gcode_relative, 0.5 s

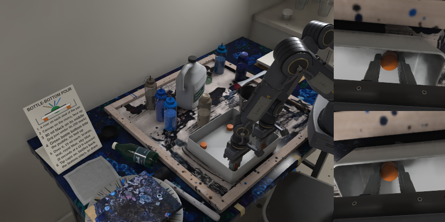R 309 258 816, 0 0 -100, 30 95 0, 28. L 360 423 816, 0 0 -100, 30 96 1, 28. Base. Camera 121 1320 1854, 40 -65 -64, -85 -53 0

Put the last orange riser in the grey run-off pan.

T1 G91 G1 X0.1 Y-0.7 Z-12.7 A0.0 B0.0 C0.0 S14.9
T2 G91 G1 X-0.3 Y0.4 Z-13.1 A0.0 B0.0 C0.0 S14.7
